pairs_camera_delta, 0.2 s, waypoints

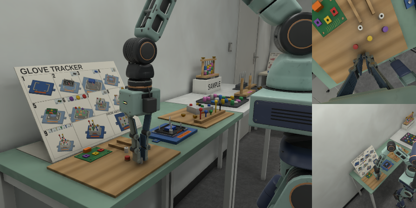R -44 138 724, -1 97 22, 76 -14 64, 12. Base. Camera 1147, 1 -98 -22

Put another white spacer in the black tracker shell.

position x=+0 y=-41 z=+1 rotation rx=+0.5 ry=+0.3 rz=+0.6 grip=-12 | base forward=+0 left=+1 turn_left=+0.0
